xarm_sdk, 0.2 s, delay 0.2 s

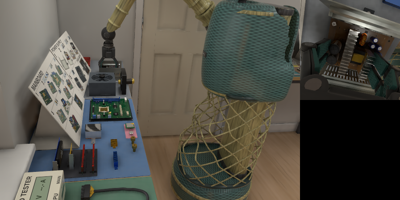R 742 -236 52, -1 0 -100, -100 -8 1, 88. Base. Camera 663 1335 638, -12 -88 -45, -99 9 7
arm.set_servo_cartesian([742.3, -236.5, 51.6, 179.7, -0.2, -85.6])
arm.set_gripper_position(669)
base.move(0.0, 0.0, 0.0)

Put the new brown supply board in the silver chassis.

arm.set_servo_cartesian([741.5, -236.5, 45.5, 179.6, -0.2, -85.6])
arm.set_gripper_position(609)
